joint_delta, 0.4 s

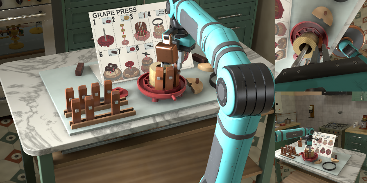R joints 24 -16 111 0 85 -137, 452 -176 142, 0 0 -100, -92 -39 0, 10. Camera -651 798 914, 69 -50 -52, -58 -81 1

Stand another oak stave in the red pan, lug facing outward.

R499500508499492501490
